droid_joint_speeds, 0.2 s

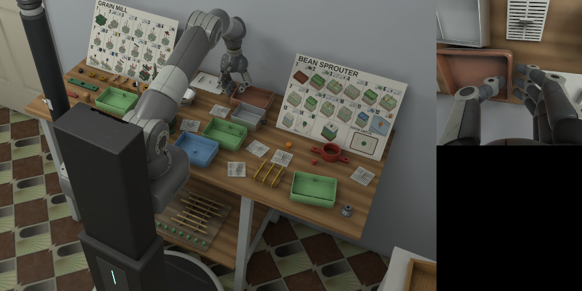R joints -2 64 10 62 -35 65 -96, 767 62 51, 1 -9 -100, -8 99 -9, 17, tips 0 -22 176, 30 19 178, 0 19 178, -30 20 178. Torso joints 817. Base. Camera -669 -621 1282, 63 33 -70, 48 -87 2

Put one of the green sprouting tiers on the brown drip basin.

[0.00, -0.13, 0.00, 0.04, -0.01, 0.10, -0.04, 0.88, 0.000, 0.000, 0.000, 0.000, 0.000, 0.000, 0.000, 0.000, 0.000, 0.000, 0.000, 0.000, 0.000, 0.000, 0.000, 0.00]
